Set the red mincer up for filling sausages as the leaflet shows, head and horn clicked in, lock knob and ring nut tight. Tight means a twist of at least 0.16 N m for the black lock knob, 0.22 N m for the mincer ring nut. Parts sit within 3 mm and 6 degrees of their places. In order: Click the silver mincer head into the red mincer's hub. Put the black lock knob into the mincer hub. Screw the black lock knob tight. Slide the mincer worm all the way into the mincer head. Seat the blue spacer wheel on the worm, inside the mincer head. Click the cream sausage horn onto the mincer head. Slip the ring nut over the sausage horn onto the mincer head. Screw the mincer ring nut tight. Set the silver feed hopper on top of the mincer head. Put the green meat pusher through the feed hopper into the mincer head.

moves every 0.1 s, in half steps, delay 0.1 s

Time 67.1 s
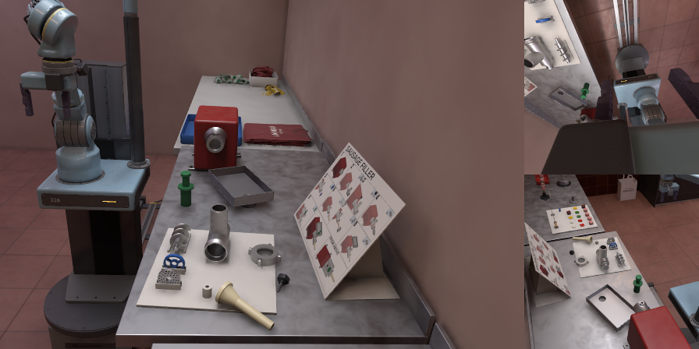C523 R388570488500600499400500495072e352523561

hold
B501500502
B505500508
B510500517
B515500526
B520499535
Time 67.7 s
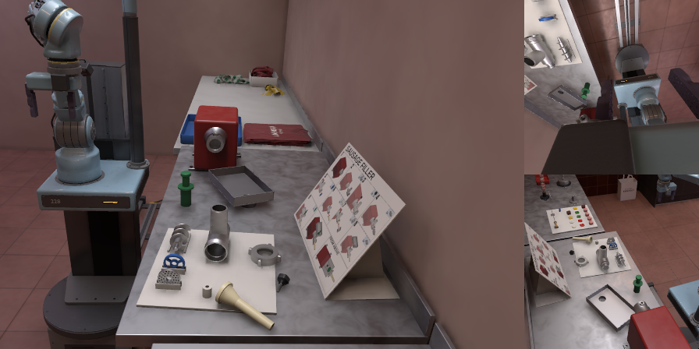C523 R393569486500600499400500492072e354523559

B525498542
B530498549
B534496556
B538494562
B541492567
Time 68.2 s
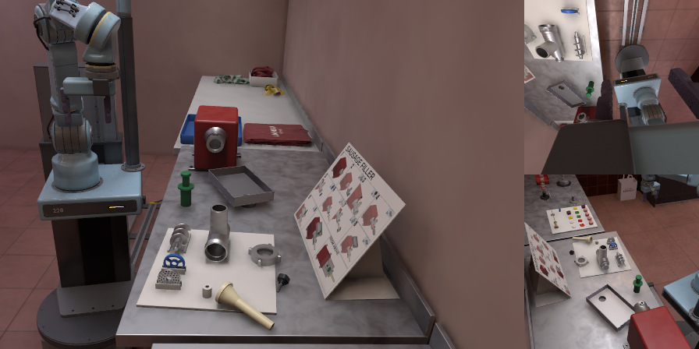C523 R419569481500600499404500471072e367523544

B543489572
B544486576
B544483578
B544481579
B544478581
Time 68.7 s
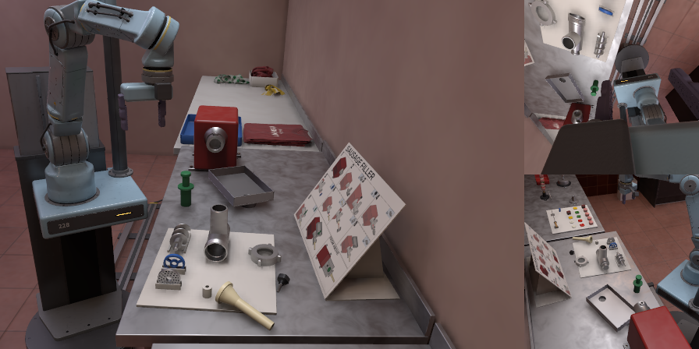C523 R447570482500600499415500448072e379523530

B541475581
B538473580
B535472578
B531472574
B528472571
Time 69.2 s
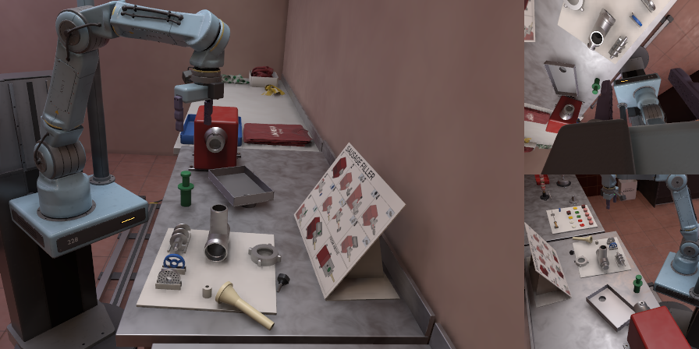C523 R471570491501600500435500424072e392523516

B524474567
B520475562
B516477556
B513480551
B510483544
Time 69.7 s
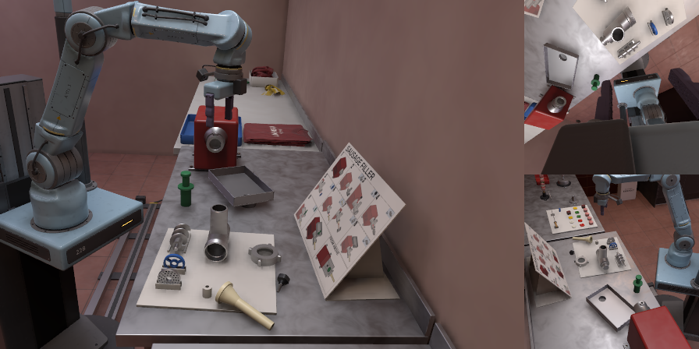C523 R482569504501600500455500411072e400523510

B507486534
B505489527
B504493518
B502496510
hold
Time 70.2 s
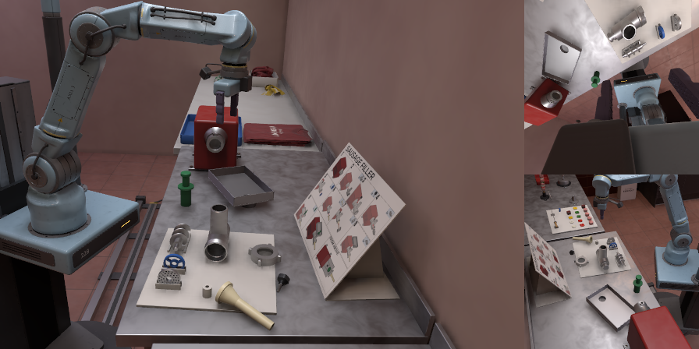C523 R485570512501600500465500406072e403523509

hold
hold
hold
hold
hold
R495518498500488500500
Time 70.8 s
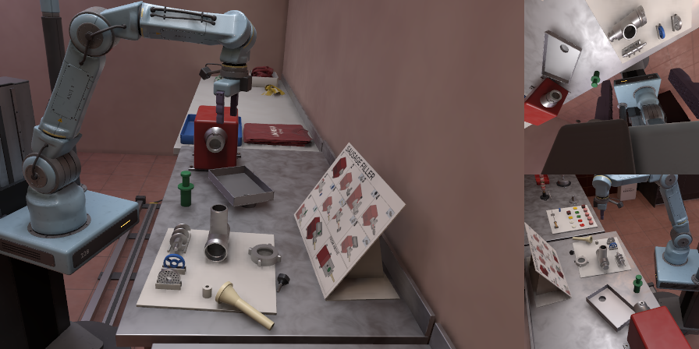C523 R484570513501600500465500406072e403523508

R489542493500474500500
R485568486500458500500
R480588484500442500500
R476600481500434500500
R474608479500430500500
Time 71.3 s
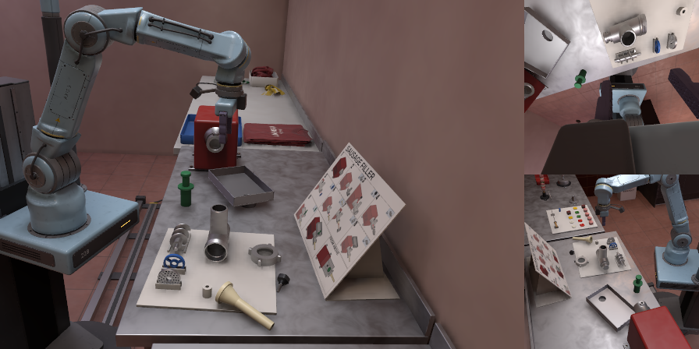C523 R481584510501600500495500400072e400522507

R474608479500430500500
R473612482500428500500
R477604483500436500500
R482592485500448500500
R489566491500470500500
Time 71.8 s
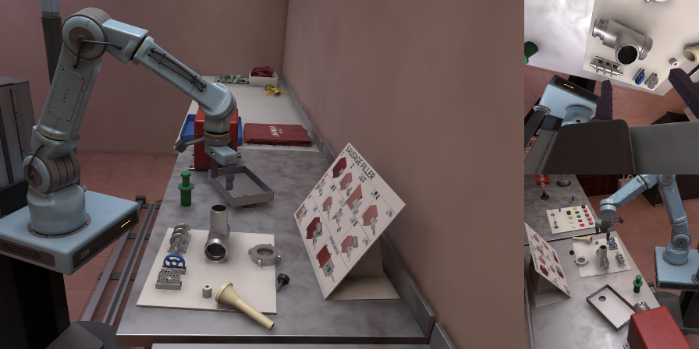C523 R474613505500600500557500418072e402524500

R495540498498490501500
R497520499498498501500
R500508500
hold
R500500500
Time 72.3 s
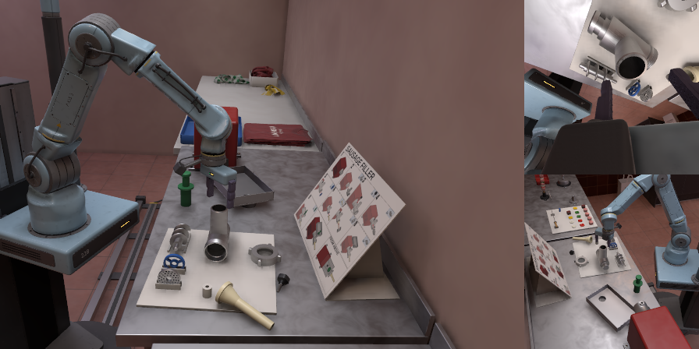C523 R473624504500600500569500427072e406527498

hold
hold
R503518501
R507538502499500498488
R509558501
R506566500
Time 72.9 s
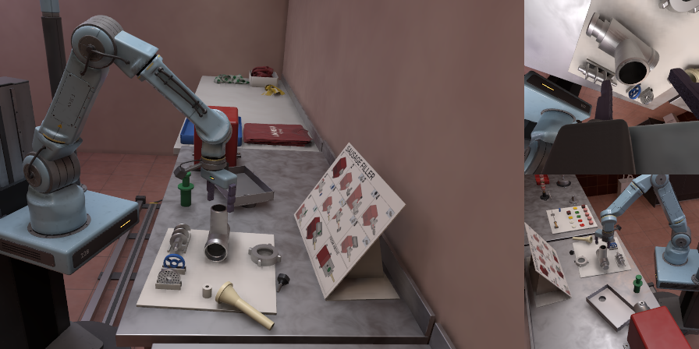C523 R474628504500600499569499427071e409528497

R505562496
R503548497
R501536497
R503526497
R503514497
